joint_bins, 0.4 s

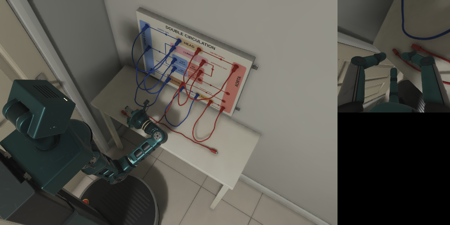R joints 15 3 110 98 -100 105, 402 146 80, 14 80 -58, 9 -60 -80, 42, tips 0 -29 153, 25 15 152, -25 15 153. Torso joints 515. Base. Camera 30 -455 1262, 37 33 -87, 64 -76 -2

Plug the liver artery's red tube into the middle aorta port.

114 130 95 124 138 124 72 128 128 128 128 128 128 128 128 128 128 128 128 128
